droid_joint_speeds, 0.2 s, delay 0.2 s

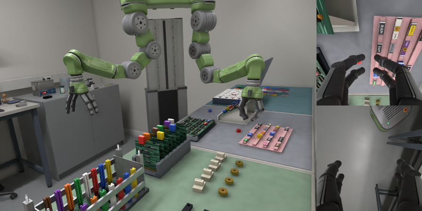R joints 65 -30 74 69 121 147 0, 228 -519 141, 0 0 -100, 57 82 0, 126, tips 18 -74 147, 18 74 147, -18 74 147, -18 -74 147. L joints 17 -13 36 87 136 137 -25, 446 272 72, 8 -11 -99, 76 65 -1, 20, tips 18 18 146, 18 -18 146, -18 -18 146, -18 18 147. Torso joints 820. Base. Camera 1348 -353 425, -95 19 -26, 21 98 -6

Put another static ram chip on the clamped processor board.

[0.00, 0.00, 0.00, 0.00, 0.00, 0.00, 0.00, 0.00, 0.000, 0.000, 0.000, 0.000, 0.000, 0.000, 0.000, 0.000, 0.000, 0.000, 0.000, 0.000, 0.02, 0.05, -0.08, -0.05, 0.10, -0.13, 0.05, 0.84, 0.000, 0.000, 0.000, 0.000, 0.000, 0.000, 0.000, 0.000, 0.000, 0.000, 0.000, 0.000, 0.000, 0.000, 0.000, 0.00]
